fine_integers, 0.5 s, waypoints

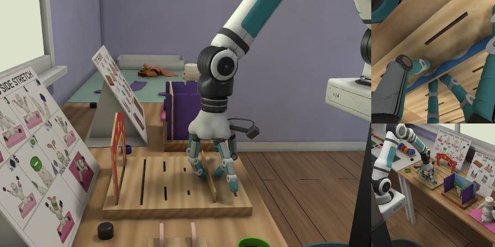R 581 96 40, 4 0 -100, 99 -15 4, 24, tips 0 -23 146, 112 -36 129, 11 15 146, -11 15 146, -112 -36 129. Base. Camera 811 851 399, -21 -93 -30, -98 22 2
58121,9637,3991,23596,20372,409,2385,0,-2252,14634,11188,-3622,12925,1111,1523,14612,-1075,1494,14643,-11187,-3622,12925,0,0,0

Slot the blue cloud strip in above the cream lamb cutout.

58142,9646,4012,23597,20366,415,0,0,203,14002,11214,-3625,12902,5,7,13926,131,-130,13846,-11214,-3625,12902,0,15,0
